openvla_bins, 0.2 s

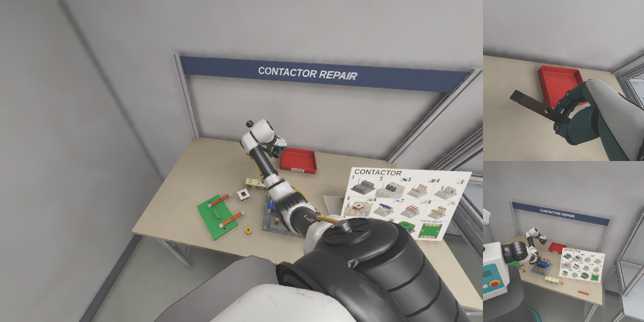R 160 -37 813, 3 70 72, 79 -45 41, 10, tips 15 33 124, 25 58 126, 7 59 125, -10 43 56, -22 41 50. Base. Head -32 46. Camera 709, 0 -69 -72

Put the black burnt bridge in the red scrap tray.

156 126 138 126 119 110 0 128 128 128 128 128 128 128 128 128 128 128 128 128 128 128 128 128 128 128 128
